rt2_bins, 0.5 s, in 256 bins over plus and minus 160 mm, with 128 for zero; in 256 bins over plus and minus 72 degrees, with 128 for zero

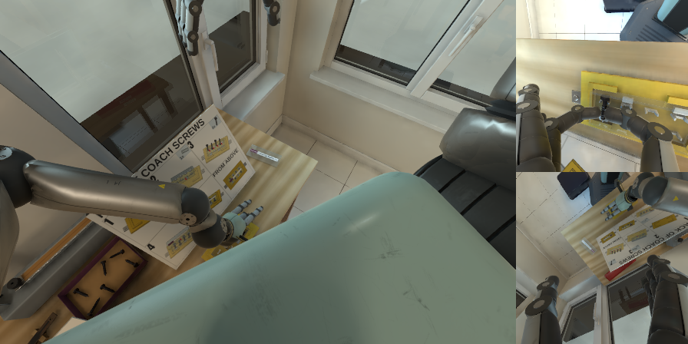R 459 -153 533, 1 0 -100, 0 100 0, 126, tips 0 -75 145, 23 74 147, 0 74 147, -23 74 147. L 290 -51 23, 12 -29 -95, -47 82 -32, 4, tips 0 12 128, 23 -92 138, 0 -9 130, -23 -90 139. Camera 114 -30 708, 44 -22 -87, -44 -90 0

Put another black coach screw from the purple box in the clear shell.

0 128 128 128 128 128 128 0 128 128 128 128 128 128 128 128 128 128 128 128 129 133 158 129 129 121 233 128 129 129 128 123 124 128 126 128 128 121 123
